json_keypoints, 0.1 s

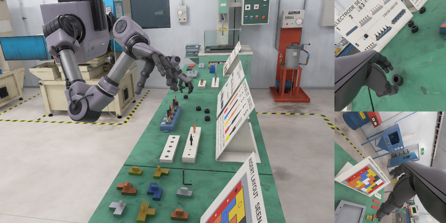R 483 -506 443, 2 -58 -82, 96 -23 19, 96, tips 15 -12 123, 26 105 124, 5 106 125, -16 106 122, -40 102 103. L 400 659 51, 0 0 -100, -96 27 0, 44, tips 15 -17 124, 23 -76 126, 5 -76 126, -11 -40 66, -27 -38 59. Base. Camera 670 -1210 666, -20 90 -38, 98 19 -6
{"right": {"points": [479.6, -436.9, 541.2, 427.1, -492.8, 432.1, 537.9, -519.2, 454.1], "thumb": [15.0, -12.0, 123.1], "index": [25.9, 105.4, 124.4], "middle": [5.0, 106.2, 125.3], "ring": [-16.1, 106.2, 121.7], "little": [-39.7, 102.0, 103.2]}, "left": {"points": [399.5, 658.5, 170.6, 368.9, 667.5, 50.6, 430.6, 649.9, 50.7], "thumb": [14.8, -17.0, 124.2], "index": [23.1, -76.0, 125.8], "middle": [5.0, -76.2, 125.5], "ring": [-11.3, -39.7, 65.6], "little": [-27.1, -37.7, 59.4]}, "base": [0.0, 0.0, 0.000]}

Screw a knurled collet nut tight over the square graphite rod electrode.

{"right": {"points": [479.7, -436.8, 541.2, 427.3, -492.6, 432.1, 538.1, -519.0, 454.0]}, "left": {"points": [398.6, 659.2, 163.6, 367.8, 667.6, 43.5, 430.0, 650.8, 43.7], "thumb": [14.9, -17.2, 125.0], "index": [23.2, -75.9, 125.8], "middle": [5.0, -76.1, 125.5], "ring": [-11.5, -39.9, 65.4], "little": [-27.3, -37.6, 59.5]}, "base": [0.0, -0.2, 0.000]}
